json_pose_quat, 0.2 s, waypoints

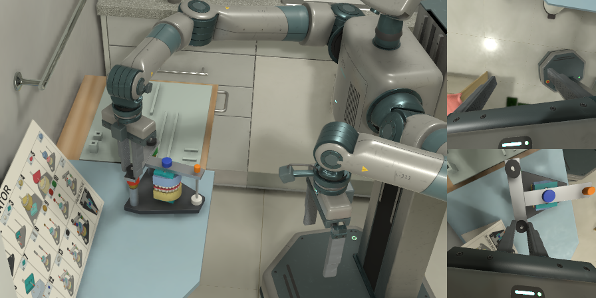R 697 75 139, 0 0 -100, -70 71 0, 27. L 355 487 254, 0 0 -100, 0 -100 0, 128. Base. Camera 757 1380 1319, -16 -74 -65, -98 19 3
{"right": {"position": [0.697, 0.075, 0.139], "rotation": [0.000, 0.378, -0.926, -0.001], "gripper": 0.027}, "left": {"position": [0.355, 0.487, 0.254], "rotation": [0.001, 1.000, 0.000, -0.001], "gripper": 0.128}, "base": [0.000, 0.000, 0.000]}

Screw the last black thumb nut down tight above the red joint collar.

{"right": {"rotation": [0.001, 0.095, -0.996, 0.000], "gripper": 0.000}}
